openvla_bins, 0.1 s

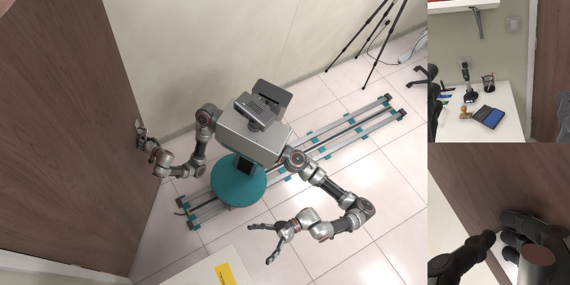R -400 -22 1703, -66 -45 60, -73 18 -66, 4, tips 0 -12 145, 23 9 146, 0 9 146, -23 10 146. L 189 410 1245, -90 40 -16, -42 -74 53, 126, tips 0 76 145, 23 -74 147, 0 -74 147, -23 -74 147. Base. Camera 2466, 4 -45 -89

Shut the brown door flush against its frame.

110 124 129 129 125 122 13 128 128 128 128 128 128 128 128 128 128 128 128 128 128 128 128 128 128 255 128 128 128 128 128 128 128 128 128 128 128 128 128 128 128
